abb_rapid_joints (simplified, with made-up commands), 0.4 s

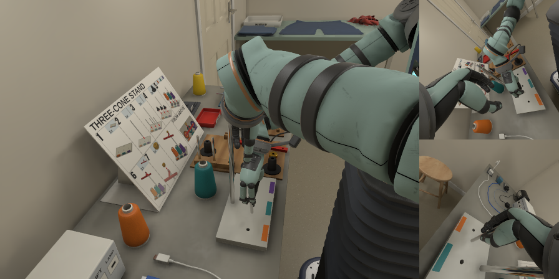R joints 52 5 -54 84 69 -79 17, 400 153 95, 0 -1 -100, 24 97 -1, 1, tips 13 33 104, 20 46 105, 5 47 105. L joints 78 92 -71 122 129 -56 -9, 404 226 289, 0 -1 -100, -42 91 -1, 32, tips 13 -17 105, 20 -62 106, 5 -62 105. Torso joints 301. Base. Camera 325 627 587, 28 -78 -55, -95 -29 -7
T_ROB_R: MoveAbsJ [52.5,5.2,-53.5,84.2,69.1,-78.9,16.7], v10, fine, tool0;
T_ROB_R: g_MoveTo 0.5;
T_ROB_R: Set_thumb [12.8,33.1,104.0];
T_ROB_R: Set_index [20.3,46.0,105.3];
T_ROB_R: Set_middle [4.9,46.5,105.4];
T_ROB_L: MoveAbsJ [78.1,91.8,-70.8,122.3,129.1,-55.7,-8.9], v10, fine, tool0;
T_ROB_L: g_MoveTo 32.1;
T_ROB_L: Set_thumb [13.1,-17.1,104.8];
T_ROB_L: Set_index [20.2,-62.2,105.7];
T_ROB_L: Set_middle [5.4,-61.5,105.0];
Set_torso [301.4];
Set_base [0.0,0.0,0.0];

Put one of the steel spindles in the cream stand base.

T_ROB_R: MoveAbsJ [54.6,-0.6,-54.4,76.1,66.3,-74.9,14.8], v100, fine, tool0;
T_ROB_R: g_MoveTo 0.0;
T_ROB_R: Set_thumb [12.8,34.1,104.0];
T_ROB_R: Set_index [19.3,44.0,104.3];
T_ROB_R: Set_middle [4.9,44.5,104.4];
T_ROB_L: MoveAbsJ [64.9,103.7,-75.0,128.2,118.3,-38.6,-13.7], v300, fine, tool0;
T_ROB_L: Set_thumb [13.0,-17.3,104.8];
T_ROB_L: Set_index [19.9,-62.6,105.5];
T_ROB_L: Set_middle [5.1,-62.2,104.9];
Set_base [0.0,0.1,0.0];
